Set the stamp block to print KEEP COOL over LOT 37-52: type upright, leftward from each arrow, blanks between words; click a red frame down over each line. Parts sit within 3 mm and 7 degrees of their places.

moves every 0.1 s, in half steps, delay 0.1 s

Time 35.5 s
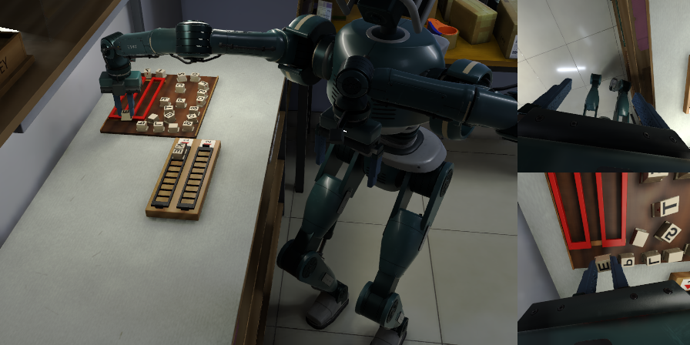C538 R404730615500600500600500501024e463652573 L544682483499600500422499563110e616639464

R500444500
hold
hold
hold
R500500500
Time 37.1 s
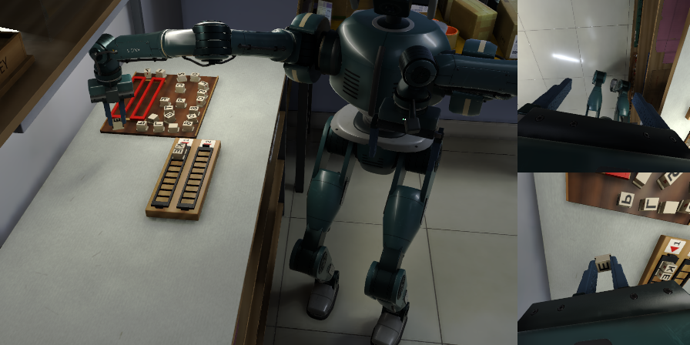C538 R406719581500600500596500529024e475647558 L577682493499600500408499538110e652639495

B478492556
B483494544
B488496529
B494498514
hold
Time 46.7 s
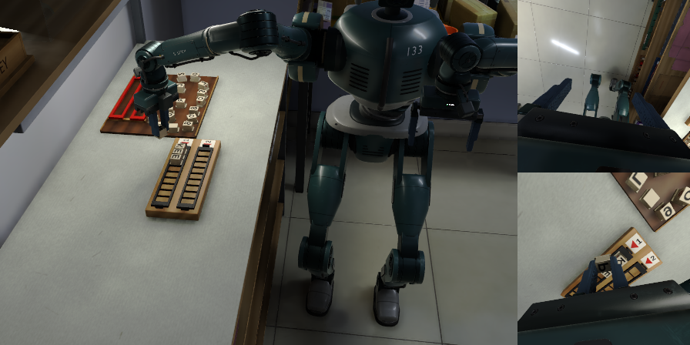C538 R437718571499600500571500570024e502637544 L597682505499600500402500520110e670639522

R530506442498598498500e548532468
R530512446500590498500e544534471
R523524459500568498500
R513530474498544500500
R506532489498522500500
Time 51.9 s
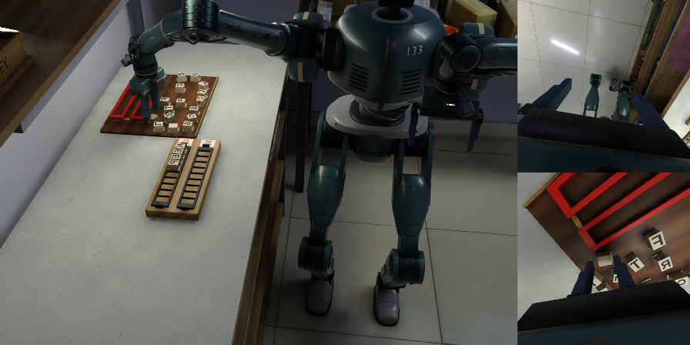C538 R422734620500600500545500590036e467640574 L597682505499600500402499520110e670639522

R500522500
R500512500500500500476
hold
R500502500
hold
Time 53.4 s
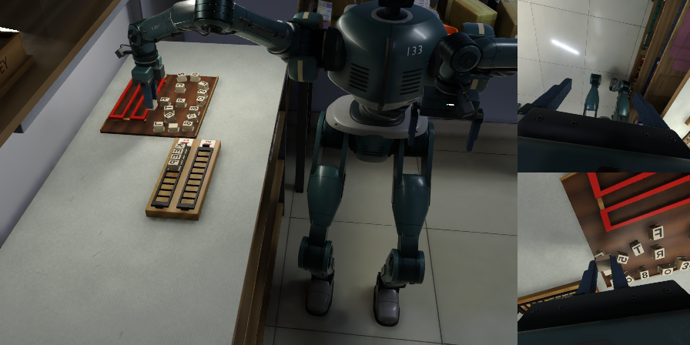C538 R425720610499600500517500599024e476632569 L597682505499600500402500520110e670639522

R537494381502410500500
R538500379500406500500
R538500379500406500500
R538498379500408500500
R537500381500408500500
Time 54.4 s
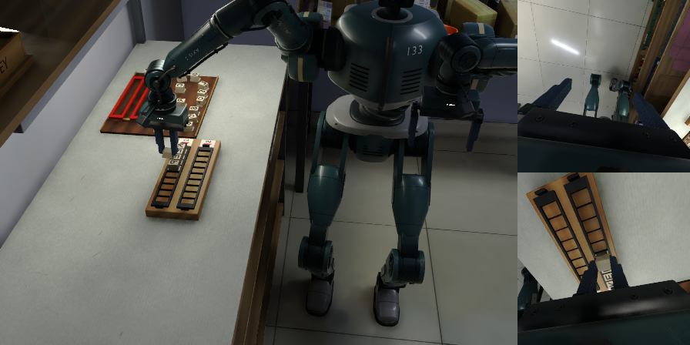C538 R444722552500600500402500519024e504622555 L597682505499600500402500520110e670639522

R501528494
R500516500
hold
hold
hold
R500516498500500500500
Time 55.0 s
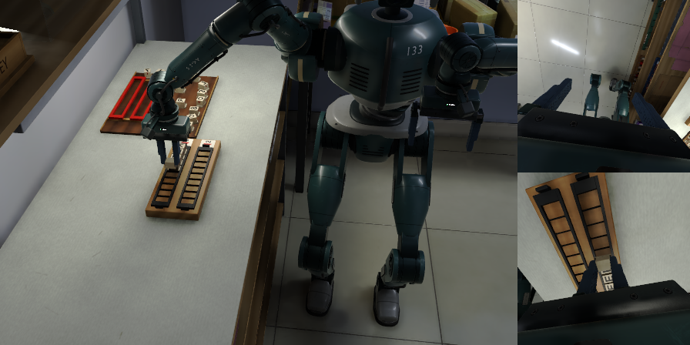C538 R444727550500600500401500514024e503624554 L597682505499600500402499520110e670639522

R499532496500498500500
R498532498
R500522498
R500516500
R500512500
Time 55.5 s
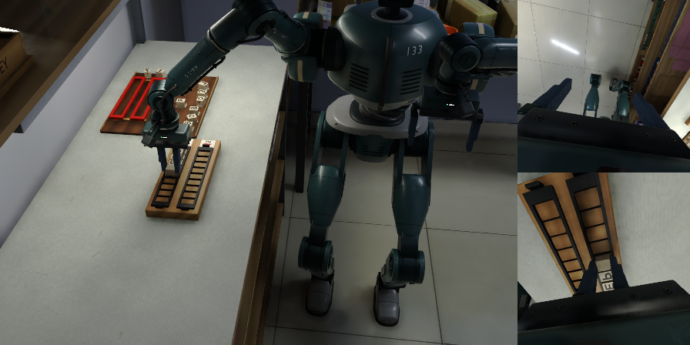C538 R444733550500600500401500513024e500627553 L597682505499600500402499520110e670639522

R500508500
hold
hold
R500504500500500500512
hold
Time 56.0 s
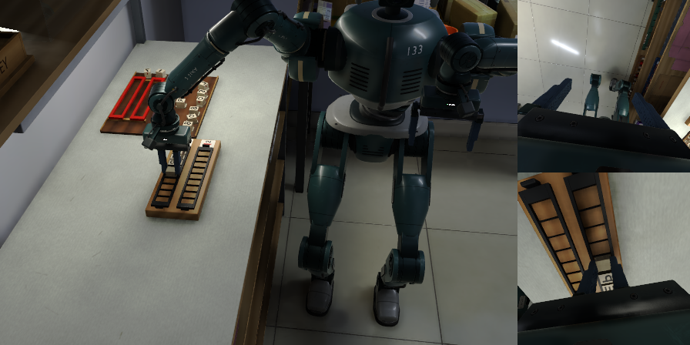C538 R444734550500600500401500513025e499628552 L597682505499600500402499520110e670639522

hold
hold
R500492500
R500480500
R500466500
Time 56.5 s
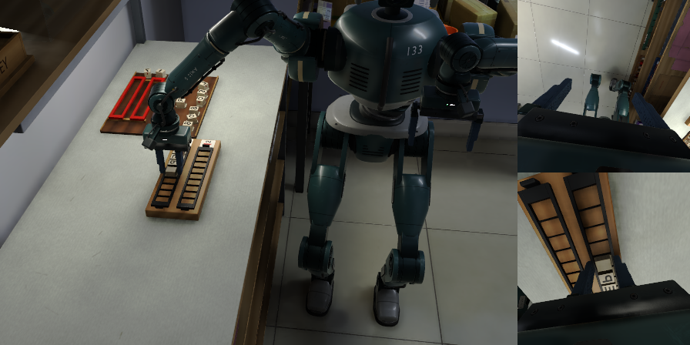C538 R444734550500600500401500513036e499627552 L597682505499600500402499520110e670639522

R500454500
R500456510
R499466526
R499480555
R497486589500502500500
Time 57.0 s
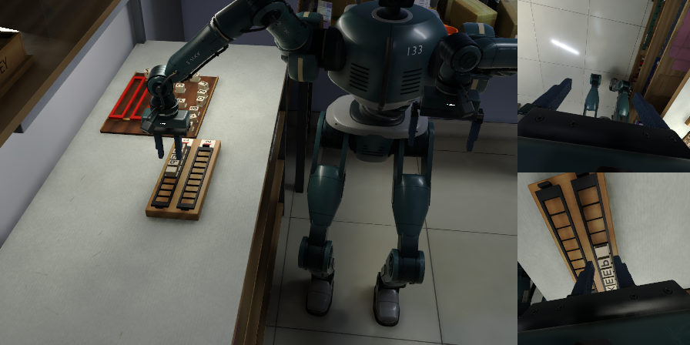C538 R444724553500600500401500513036e503622555 L597682505499600500402499520110e670639522

R494492613
R495498623
R496502627
R496502629502502500500
R496500629
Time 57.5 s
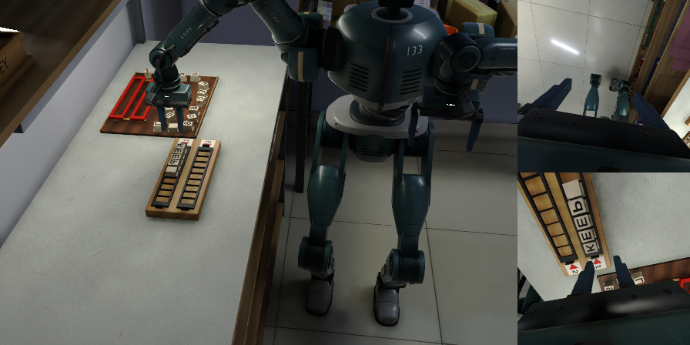C538 R443722584500600499401500514036e496615570 L597682505499600500402499520110e670639522

R496500629
R496502627
R494502627502502498500e459512546
R494500629e453530516
R494500629e445540511
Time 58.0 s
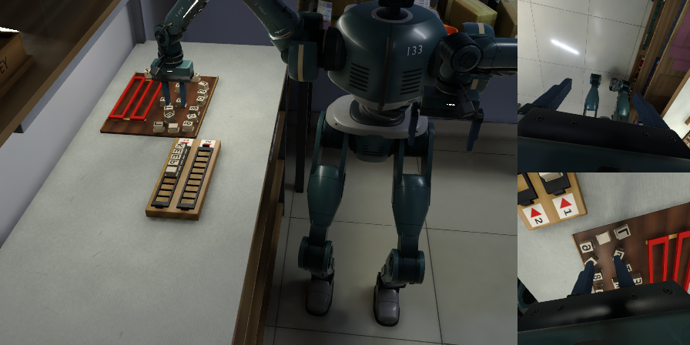C538 R441722618501600500401501516036e485613588 L597682505499600500402499520110e670639522

R494500629e446538531
R494500629e445538545
R497506623e444546551
R496518617e444556553
R495536597e445564547
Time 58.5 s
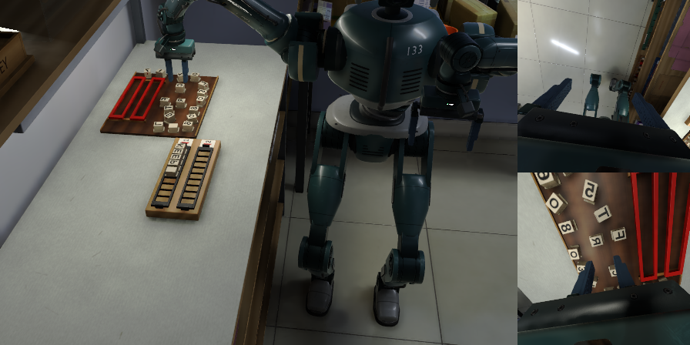C538 R440723652501600500401501516036e471623597 L597682505499600500402499520110e670639522

R496554568e455562539
R499548540e469548525
R499526516e486524510
R500504502502502502500
hold
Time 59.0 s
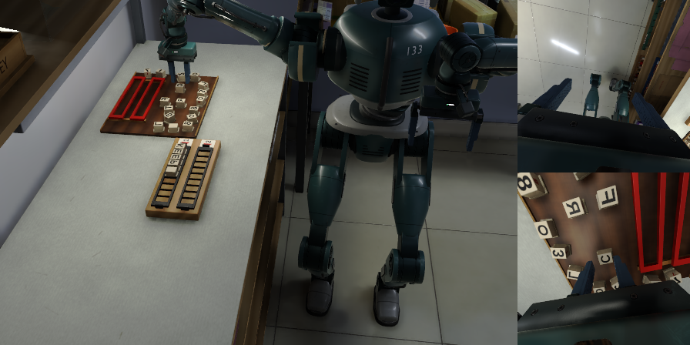C538 R439732665500600500401500516036e461637606 L597682505499600500402499520110e670639522

R500500500500500500500
R500500500
hold
R498502498
R494510499
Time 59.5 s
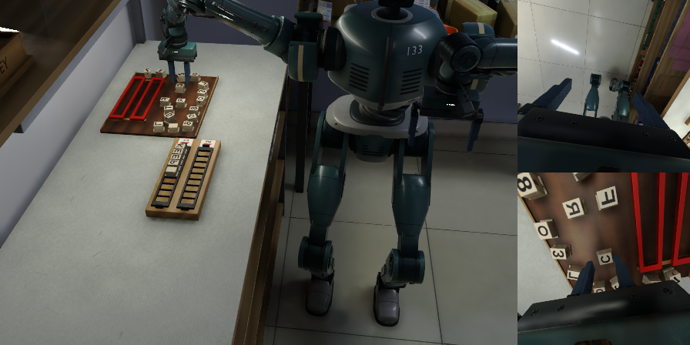C538 R439732665500600500401500516036e461637605 L597682505499600500402499520110e670639522

R492520499
R494528499
R498526500
R500516500
R500506500500500500476
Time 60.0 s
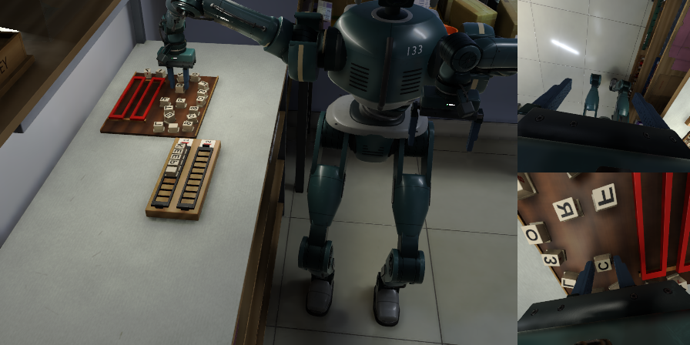C538 R438738664500600500401500516036e459639607 L597682505499600500402499520110e670639522

hold
hold
hold
hold
hold
R500494500
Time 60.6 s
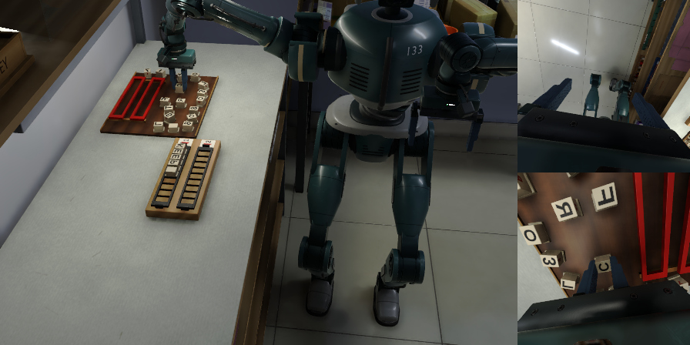C538 R438738664500600500401500516024e459639607 L597682505499600500402499520110e670639522

R500480500
R502464500
R502452500
R502444490
R501436472
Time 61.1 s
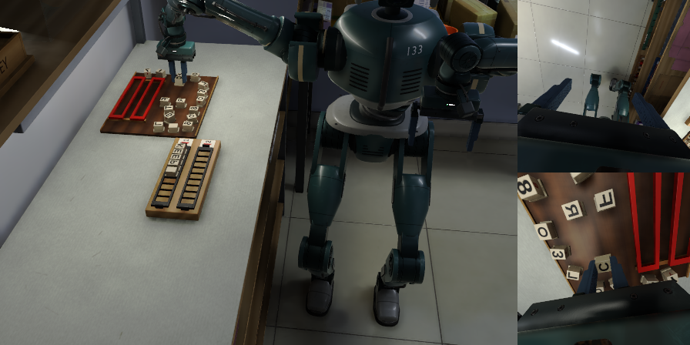C538 R438730664500600500401500516024e461636605 L597682505499600500402499520110e670639522

R502440441
R502454407
R504474383500498500500
R504488371e549478405
R505498367e551488405
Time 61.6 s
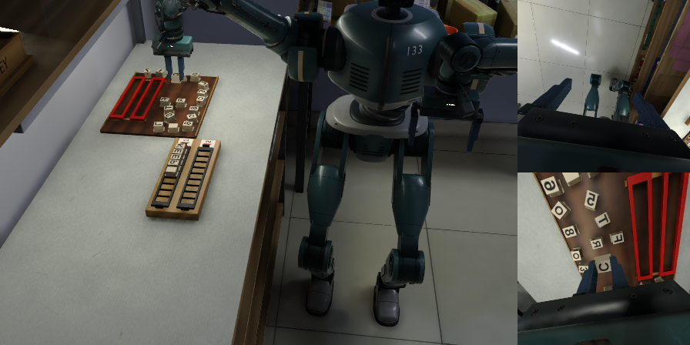C538 R439718642500600501401500516024e470626588 L597682505499600500402500520110e670639522

R503500365498500500500e556494410
R503500365e562498415
R505498365498498500500e565504420
R506498363
R506500363
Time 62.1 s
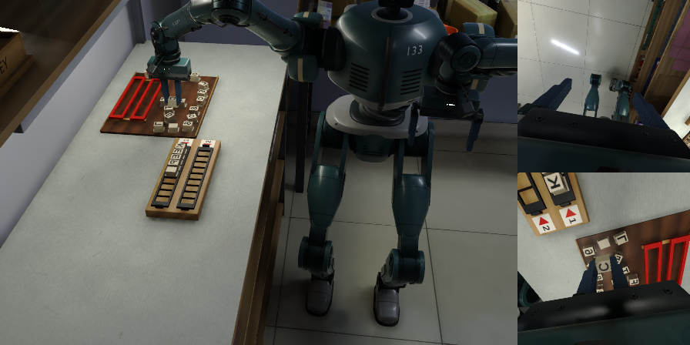C538 R441718607500600501401500515024e486625564 L597682505499600500402500520110e670639522

R503500365
R503498365
R505498365496498499500
R505498365
R505502369
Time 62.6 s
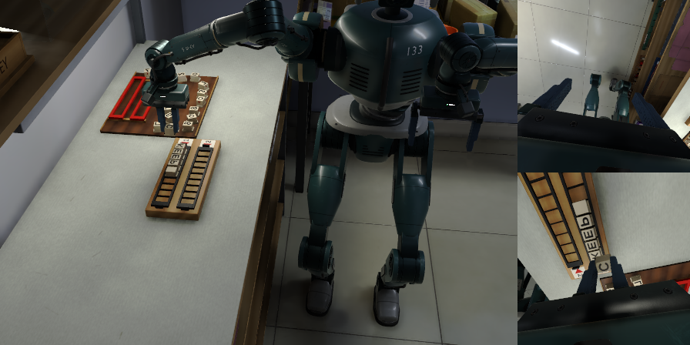C538 R442718571500600500401500514024e504630548 L597682505499600500402500520110e670639522

R506508375
R504518395
R503528427
R501534460
R499532484
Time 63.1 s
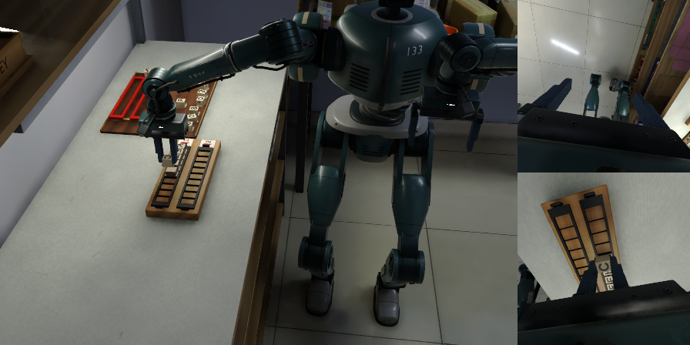C538 R444723544500600500401500514024e513639540 L597682505499600500402499520110e670639522

R498522498
hold
hold
hold
R500518502
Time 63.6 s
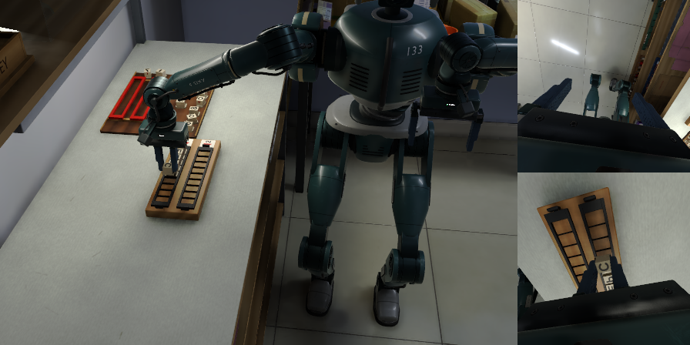C538 R444727543500600500401500514024e512641539 L597682505499600500402499520110e670639522

R497534504
R497532504
R498520500
R500516500500498500500
R500514500
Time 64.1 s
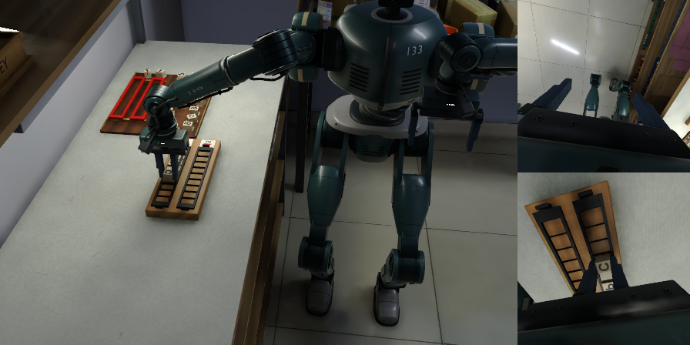C538 R443733544500600500401500514024e510644538 L597682505499600500402499520110e670639522

R500508500
hold
hold
R500504500500500500512
hold
hold
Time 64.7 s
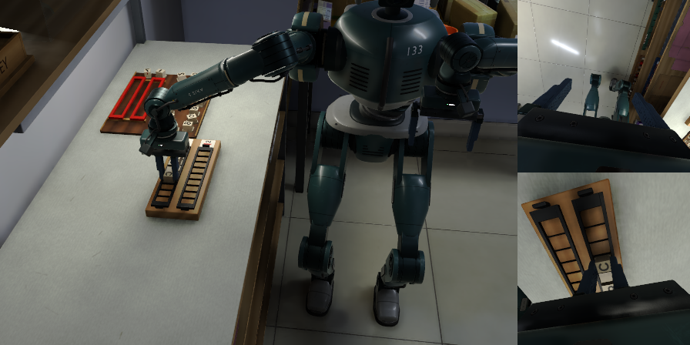C538 R443734544500600500401500513025e510645538 L597682505499600500402499520110e670639522

hold
R500496500
R500486500
R500472500
R500458500
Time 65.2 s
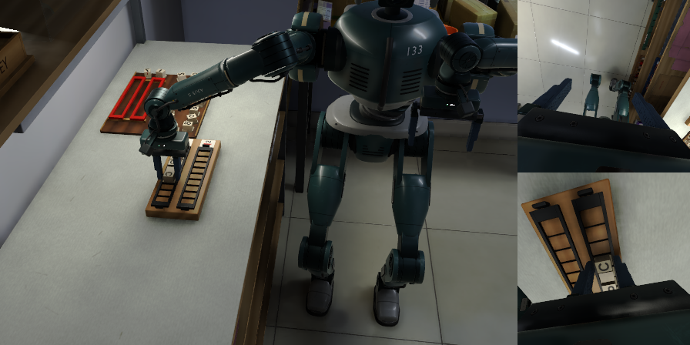C538 R443734544500600500401500513036e510644538 L597682505499600500402499520110e670639522

R502452502500502500500
R502460513500514500500
R503472529500530500500
R505482552500552500500
R510488573500574498500
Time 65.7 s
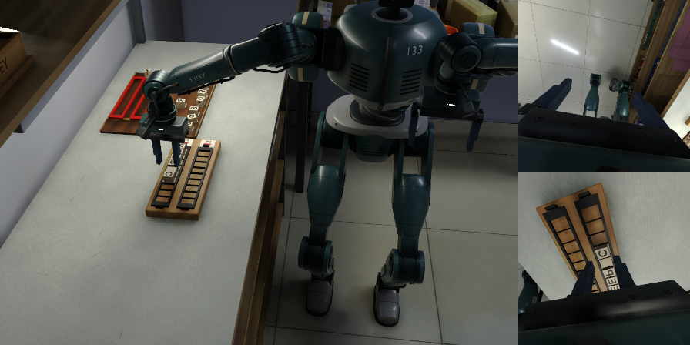C538 R444724547500600500403500524036e513640539 L597682505499600500402499520110e670639522

R511494587500588498500
R510498591500594500500
R510500593500594500500
R510502593500594498500
R510502595500596498500
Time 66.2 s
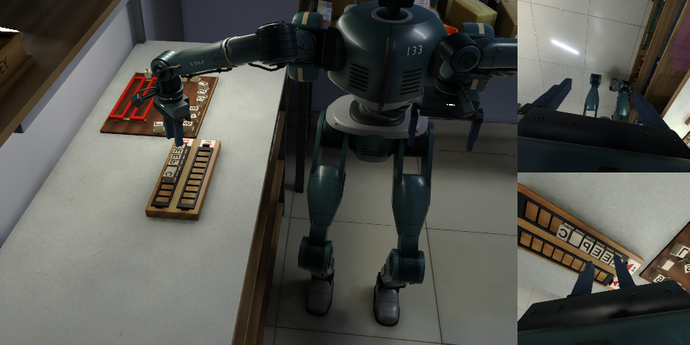C538 R446722569500600500448500585036e510640540 L597682505499600500402499520110e670639522

R510502593500596500500
R510500593500594500500
R510500593500594500500
R510502595500596498500
R512504593500596498500
